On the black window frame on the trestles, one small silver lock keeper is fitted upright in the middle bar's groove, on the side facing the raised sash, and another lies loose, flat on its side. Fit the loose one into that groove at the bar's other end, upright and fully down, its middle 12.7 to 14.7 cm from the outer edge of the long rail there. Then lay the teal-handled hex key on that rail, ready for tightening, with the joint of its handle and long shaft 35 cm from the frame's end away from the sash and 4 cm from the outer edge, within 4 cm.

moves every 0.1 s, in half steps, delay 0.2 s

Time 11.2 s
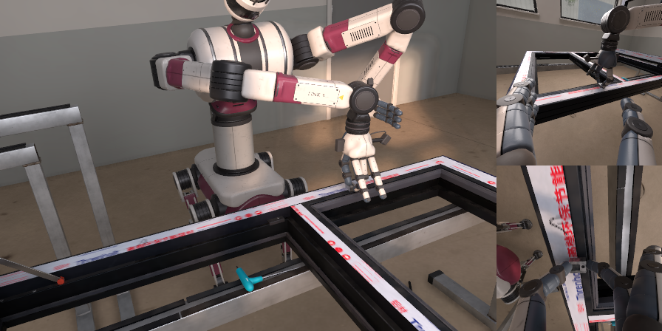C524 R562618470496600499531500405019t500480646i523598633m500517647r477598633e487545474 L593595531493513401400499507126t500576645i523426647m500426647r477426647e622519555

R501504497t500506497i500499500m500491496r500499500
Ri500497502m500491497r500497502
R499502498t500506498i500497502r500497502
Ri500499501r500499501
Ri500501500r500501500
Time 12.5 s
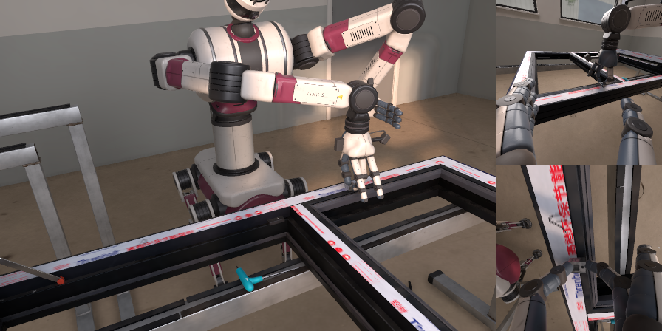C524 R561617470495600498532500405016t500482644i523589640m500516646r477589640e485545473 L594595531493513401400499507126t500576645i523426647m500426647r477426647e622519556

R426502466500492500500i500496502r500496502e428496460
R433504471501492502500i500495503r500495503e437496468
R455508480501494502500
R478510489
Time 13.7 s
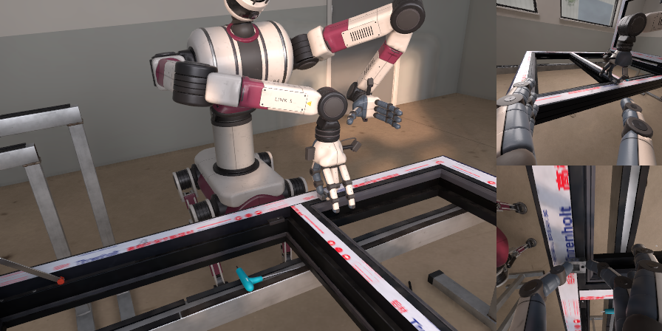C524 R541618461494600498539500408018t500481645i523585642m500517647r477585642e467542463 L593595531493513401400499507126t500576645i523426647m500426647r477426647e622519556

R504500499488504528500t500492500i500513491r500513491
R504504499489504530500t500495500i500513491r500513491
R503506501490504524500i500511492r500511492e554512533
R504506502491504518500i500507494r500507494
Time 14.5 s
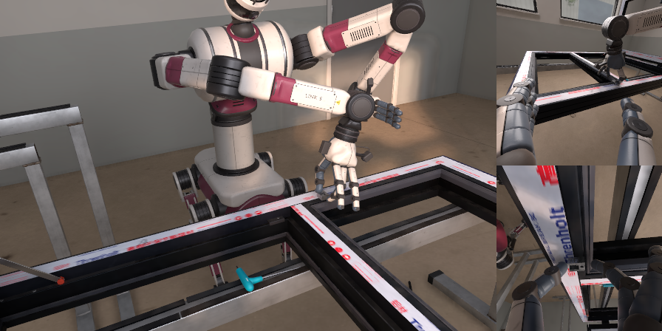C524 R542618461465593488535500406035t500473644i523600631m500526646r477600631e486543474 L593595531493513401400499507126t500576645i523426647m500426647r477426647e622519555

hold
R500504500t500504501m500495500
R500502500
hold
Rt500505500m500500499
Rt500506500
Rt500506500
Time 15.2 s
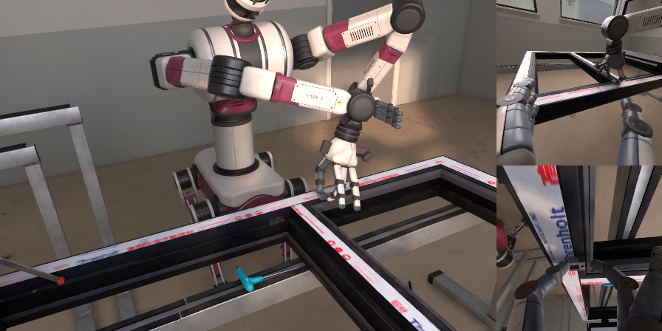C524 R542618461464593488535501406032t500475645i523602629m500524647r477602629e486543474 L594595531493513401400499507126t500576645i523426647m500426647r477426647e622519555

Rt500506499
Rt500506500m500501501
Rt500506500
Rt500505500
Rt500506500
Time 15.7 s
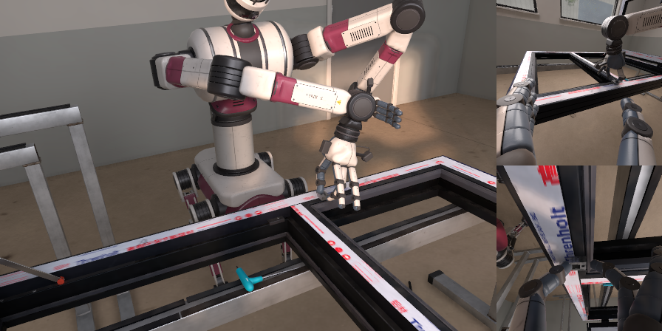C524 R542618461464593488535501406027t500479645i523602629m500525646r477602629e486543474 L594595531493513401400499507126t500576645i523426647m500426647r477426647e622519555

Rt500506500
Rt500506500
Rt500506500
Rt500506500
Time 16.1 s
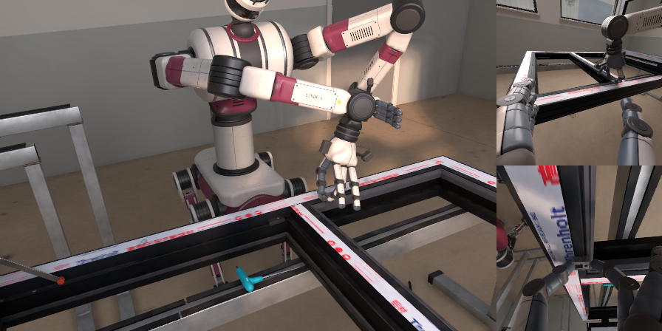C524 R542618461464593488535501406023t500485645i523602629m500526647r477602629e486543474 L593595531493513401400499507126t500576645i523426647m500426647r477426647e622519555

Rt500506499
Rt500503499m500497499
R501502497t500505497i500497502m500491497r500497502
R501498497499500496500t500505497i500494505m500489497r500494505
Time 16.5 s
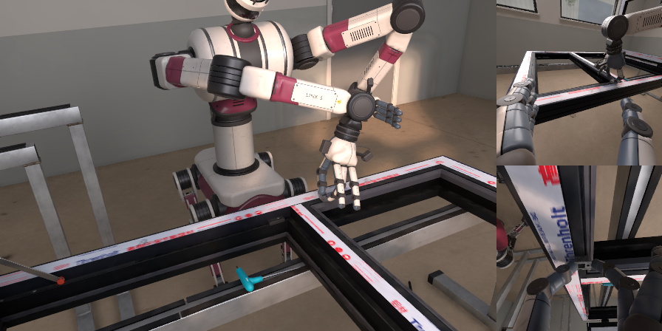C524 R542618461464593488535501406020t500489646i523602629m500526647r477602629e486543474 L593595531493513401400499507126t500576645i523426647m500426647r477426647e622519555

R499490498502500492500i500494505r500494505
R498480497505500489500t500503499i500494505m500494499r500494505
R493476490507500485500i500494505m500495499r500494505
R489480484508500480500i500494504r500494504e442490465
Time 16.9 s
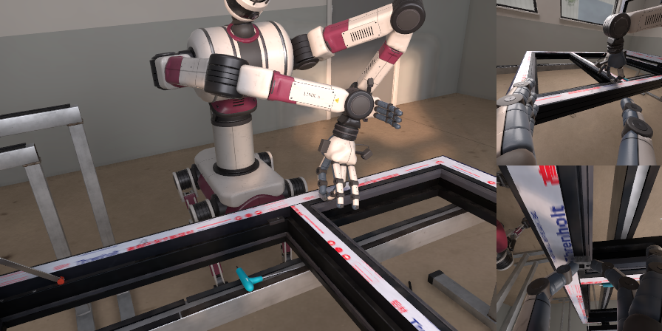C524 R542617461468594488535500406015t500490645i523597634m500524646r477597634e484542473 L594595531493513401400499507126t500576645i523426647m500426647r477426647e622519555

R481486476511500473500
R477494470512500468500
R476496468514500464500m500494499
R476496468514500464500t500504498i500499501m500493498r500498501
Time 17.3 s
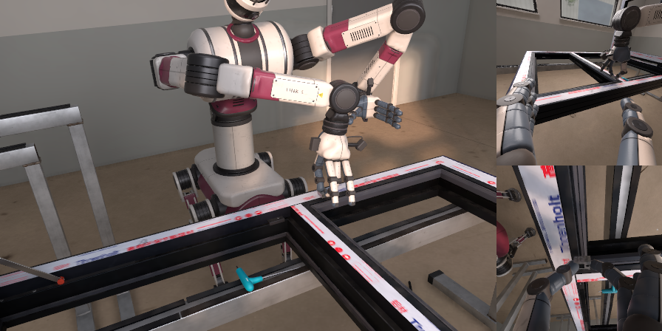C524 R539613457484598494535500406016t500490645i523590638m500524646r477590638e473539466 L594595531493513401400499507126t500576645i523426647m500426647r477426647e622519555

R474498467515502465500t500505498i500497502m500492498r500497502
R476498466515500465500i500495503m500491498r500496503e406530477
R476498466514500464500i500494503r500495503e408536483
R474498467514500464500i500495503r500495503e413536490
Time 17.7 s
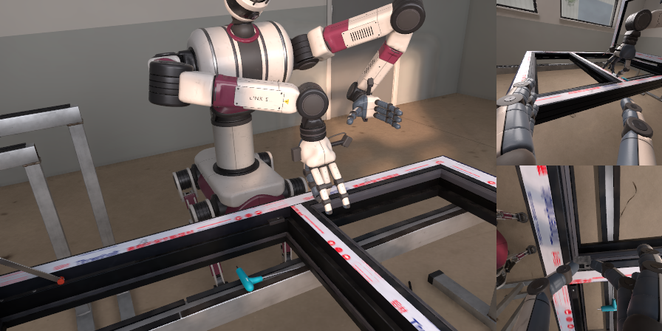C524 R535612450510599503535500406016t500490645i523589639m500524646r477588639e453540459 L594595531493513401400499507126t500576645i523426647m500426647r477426647e622519555

R474496467513500466500e419536495
R476498466513500466500
R476500466514502464500
R476498466514502464500
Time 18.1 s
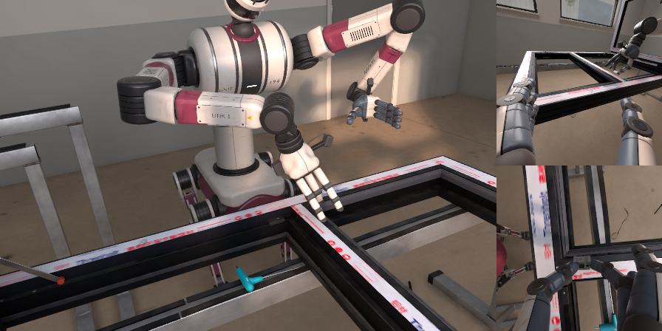C524 R530611444535593512535500406015t500490645i523584642m500523647r477584642e435548457 L594595531493513401400499507126t500576645i523426647m500426647r477426647e622519556

R474498467514500464500
R476500466512500465500
R476504468512500465500
R478508472514500464500
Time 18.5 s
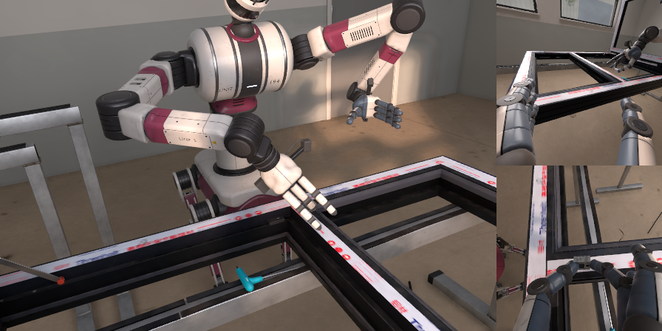C524 R526611437555581520534499406015t500490645i523583643m500523647r477583643e422556458 L594595531493513401400499507126t500576645i523426647m500426647r477426647e622519555

R482520478514500464500m500493498e476566522
R487532482515500465500m500492498e485572525
R489540488513500466500
R492542491512502468500t500503499i500501499m500494499r500501499
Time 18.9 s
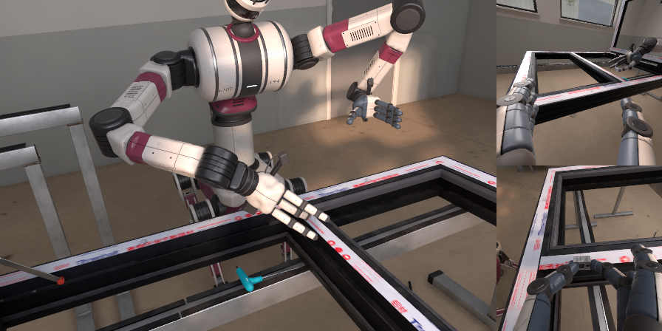C524 R521613431575560527534499406015t500490645i523583643m500523647r477583643e414567462 L594595531493513401400499507126t500576645i523426647m500426647r477426647e622519555

R494536495511502473500t500504498i500502499m500494498r500502499
R496526498506500481500t500503499i500504498r500504498
R497516499504500488500i500505497m500495499r500505497
Rm500495499
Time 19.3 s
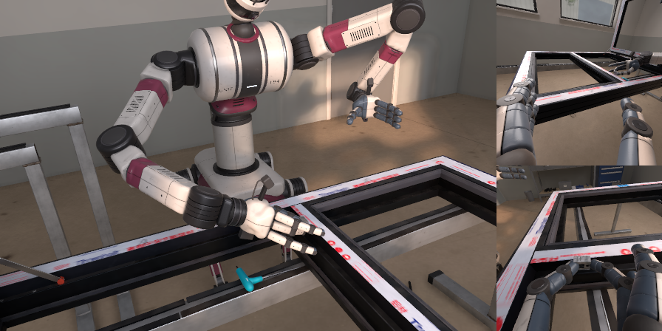C524 R520620429586540531534500406016t500490645i523584642m500524647r477584642e414580466 L594595531493513401400499507126t500576645i523426647m500426647r477426647e622519555

R500502500i500503498r500503498
hold
hold
R501502502498500501500
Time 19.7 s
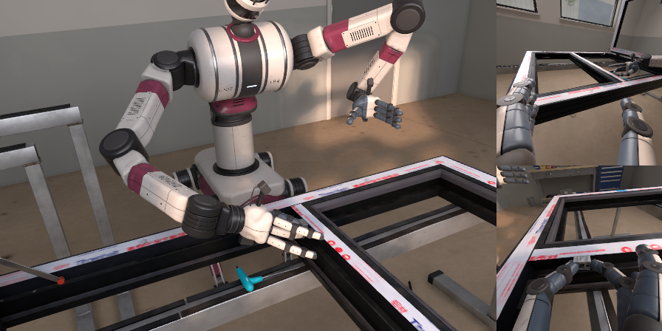C524 R520622429588537531534499406016t500490645i523589639m500524647r477589639e415583467 L594595531493513401400499507126t500576645i523426647m500426647r477426647e622519555

R502504506497498499500i500502499r500501499
R504506509496498501500
R505510511494498499500
R506512508494498499500
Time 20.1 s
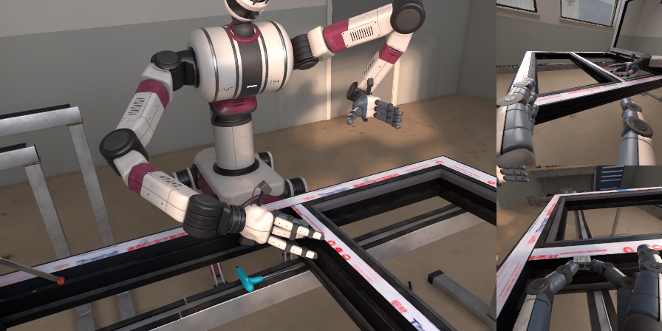C524 R520622430587537531534498406016t500490645i523590639m500524647r477589639e415583467 L594595531493513401400499507126t500576645i523426647m500426647r477426647e622519555

R505512507496498501500
R503512505498498501500
R499510503
R501512502
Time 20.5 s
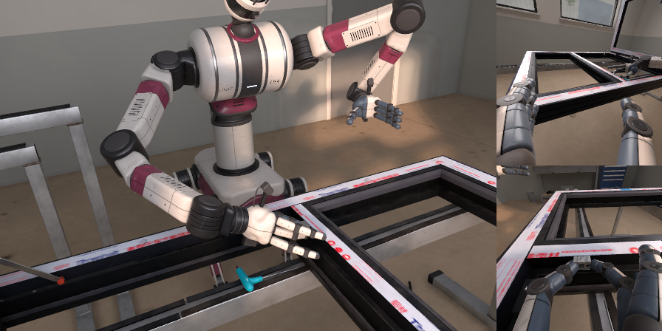C524 R521625432587539531536495407016t500490645i523591638m500524647r477590638e415584468 L594595531493513401400499507126t500576645i523426647m500426647r477426647e622519555

R500512500
R500508500
R500506500
hold
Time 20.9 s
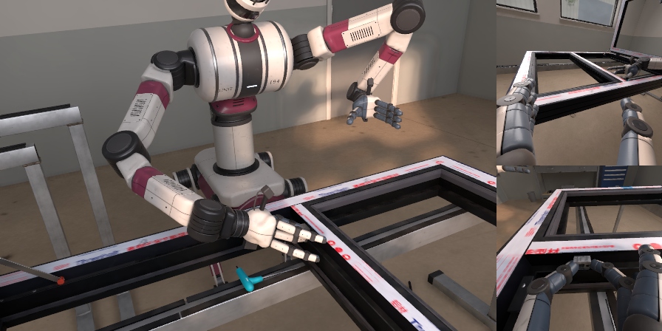C524 R521627432587538532536495407016t500490645i523591638m500524647r477590638e416585468 L594595531493513401400499507126t500576645i523426647m500426647r477426647e622519555

hold
R499504498t500502499i500499500
R498502497t500501500m500498500
R497502495t500499500i500501500m500501500
R495500493t500498500i500501500m500502500
R493500493t500496500m500504500
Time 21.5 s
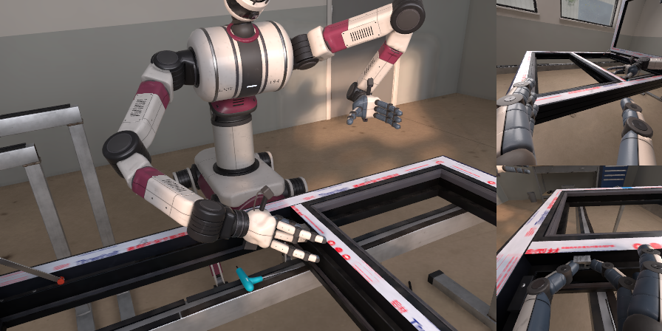C524 R521627432587538532536495407016t500490645i523590638m500524647r477590638e416585468 L594595531493513401400499507126t500576645i523426647m500426647r477426647e622519555

R492500491t500495500m500505500
R488498489t500480500i500505496m500510500r500506496
R484496487t500477499i500508494m500506500r500508494
R481494486t500477499i500509493m500501500r500510493
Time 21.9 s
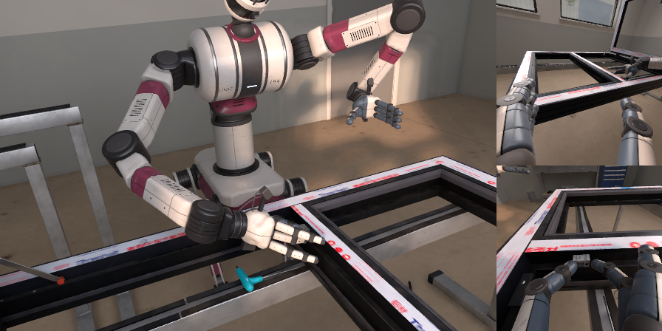C524 R520626431587538532536495407022t500487645i523591638m500527647r477590638e416585468 L594595531493513401400499507126t500576645i523426647m500426647r477426647e622519555

R484492487t500488499i500507494m500496500
R489494491t500499500m500495500r500505497
Rt500504501i500503497r500503498
hold
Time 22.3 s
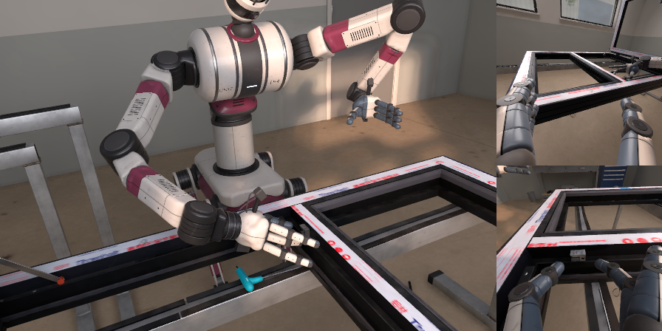C524 R517625428587538532536495407048t500466644i523600632m500532647r477600631e415584468 L594595531493513401400499507126t500576645i523426647m500426647r477426647e622519555

Rt500503500
Rt500502500
R497500499500502500500
R491496497499506503500e485502506
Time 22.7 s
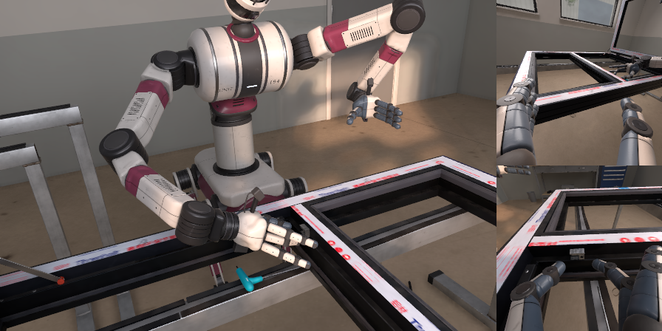C524 R516625428587538532536495407041t500469645i523599632m500528647r477602630e415583467 L594595531493513401400499507126t500576645i523426647m500426647r477426647e622519555

R481494494503514508500
R473490489505520511500
R468490486505526514500
R467492481504530517500
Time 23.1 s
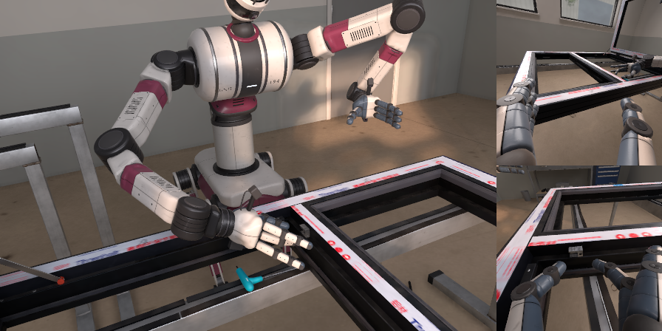C524 R513624427587541526530497405040t500470645i523599632m500528647r477602629e411583468 L594595531493513401400499507126t500576645i523426647m500426647r477426647e622519556

R467494481505532518500
R469494480507532517500
R472494481507532517500
R472494481505532518500
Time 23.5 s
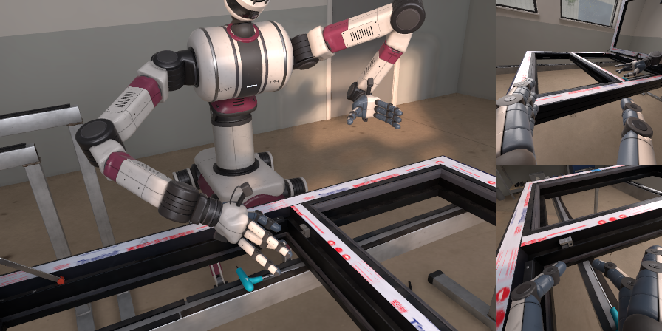C524 R507623423586550511511503401040t500470645i523599632m500528647r477603629e400576470 L594595531493513401400499507126t500576645i523426647m500426647r477426647e622519556

R472496481505534518500e476460500
R471496479507534517500e480460499
R474498479507532517500
R476502483505532518500
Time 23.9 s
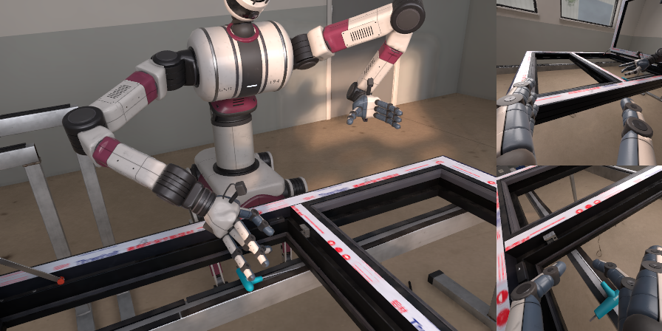C524 R500622418578562491483507402040t500470645i523599632m500528647r477603629e394568470 L594595531493513401400499507126t500576645i523426647m500426647r477426647e622519556

R478508486505532518500
R479512488507532517500
R480516489507534517500
R480516489505534518500
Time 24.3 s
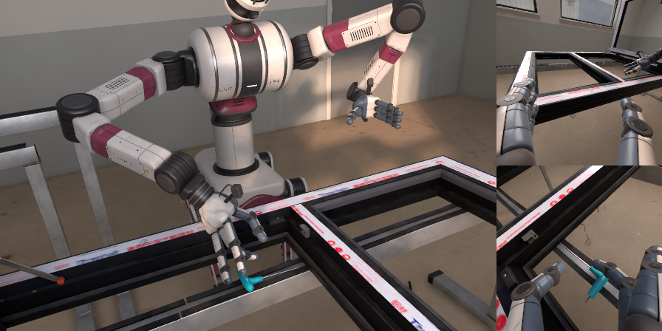C524 R495623414568570479463508408040t500470645i523599632m500528647r477603629e392559469 L594595531493513401400499507126t500576645i523426647m500426647r477426647e622519556

R480516489505534518500
R480518489505534518500
R483518490507532517500e520506491
R483514490506530515500
